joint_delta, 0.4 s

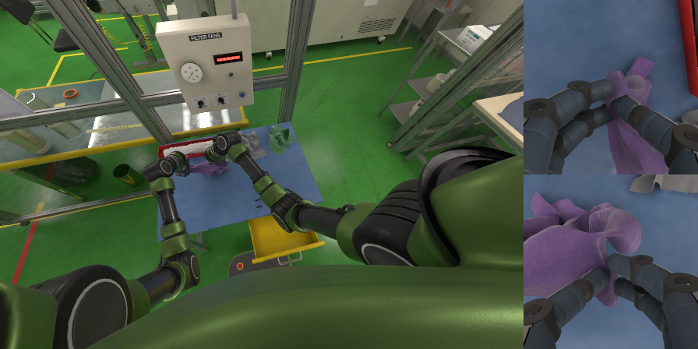R joints -26 21 82 31 -74 110, 596 78 974, 24 0 -97, 0 -100 0, 0, tips 0 -9 146, 12 5 146, -12 8 147. L joints 7 4 103 25 -59 142, 597 239 975, 24 0 -97, 88 -42 22, 0, tips 0 9 144, 12 -6 146, -12 -3 146. Torso joints 747. Base. Camera 97 -14 1734, 45 -11 -88, -23 -97 0

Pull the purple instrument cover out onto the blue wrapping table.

R489467491506520503500t500529483i500480489m500478488 L503463490505517485500t500477487i500518491m500519490 B500500500
